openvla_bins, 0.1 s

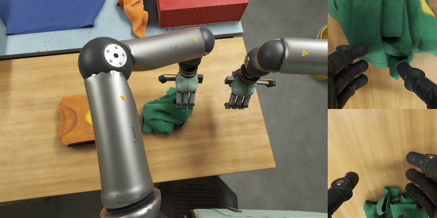R 249 -53 822, -2 31 95, -3 95 -31, 60, tips 0 -40 145, 23 38 146, 0 38 146, -23 38 146. L 76 -37 870, -2 58 82, 2 -82 58, 36, tips 0 28 145, 23 -26 147, 0 -26 147, -23 -26 147. Base. Camera 913, 1 -30 -95

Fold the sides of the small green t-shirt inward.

128 128 128 128 128 128 121 128 128 128 128 128 128 128 128 128 128 128 128 128 130 129 128 128 128 72 128 128 128 128 128 128 128 128 128 128 128 128 128 128 128
